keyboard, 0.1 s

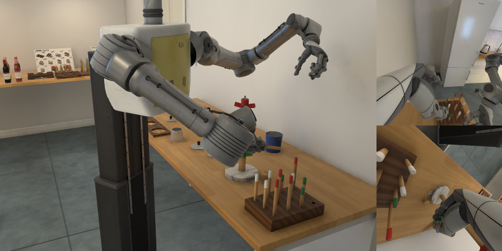R 283 514 1236, 79 34 51, -58 69 43, 2, tips 17 40 134, 25 57 136, 7 60 135, -11 47 60. L 440 241 1298, -53 77 -36, -56 0 83, 56, tips 13 -15 134, 25 -87 135, 7 -87 136, -11 -44 71. Base. Camera 731, 0 33 95, 100 1 0

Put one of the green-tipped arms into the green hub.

R> a21 f14 w6 q4 l4 x2 thumb -1 1 0
